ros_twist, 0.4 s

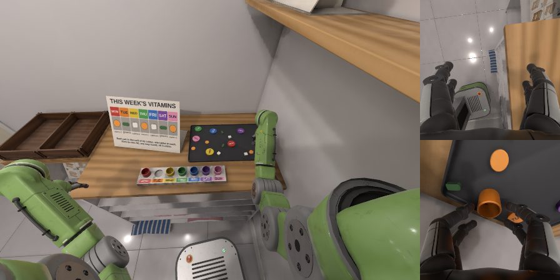R 571 -428 45, 16 -30 -94, 88 48 0, 54, tips 18 -35 147, 18 35 147, -18 35 146, -18 -35 147. L 383 502 113, 8 27 -96, 96 -29 0, 126, tips 18 74 147, 18 -74 147, -18 -74 147, -18 74 147. Base. Camera 110 -15 695, 64 -12 -76, -19 -98 0

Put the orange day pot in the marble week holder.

right_twist: {linear: {x: 0.000, y: 0.000, z: -0.001}, angular: {x: 0.00, y: 0.00, z: 0.00}}
right_gripper: {position: 0.041}
right_thumb: {thumb_x: 0.000, thumb_y: 0.023, thumb_z: 0.000}
right_index: {index_x: 0.000, index_y: -0.022, index_z: 0.000}
right_middle: {middle_x: 0.000, middle_y: -0.019, middle_z: 0.000}
right_ring: {ring_x: 0.000, ring_y: 0.022, ring_z: 0.000}
left_twist: {linear: {x: 0.000, y: 0.000, z: 0.000}, angular: {x: 0.00, y: 0.00, z: 0.00}}
left_gripper: {position: 0.126}
left_thumb: {thumb_x: 0.000, thumb_y: 0.000, thumb_z: 0.000}
left_index: {index_x: 0.000, index_y: 0.000, index_z: 0.000}
left_middle: {middle_x: 0.000, middle_y: 0.000, middle_z: 0.000}
left_ring: {ring_x: 0.000, ring_y: 0.000, ring_z: 0.000}
cmd_vel: {linear: {x: 0.000, y: 0.000}, angular: {z: 0.000}}
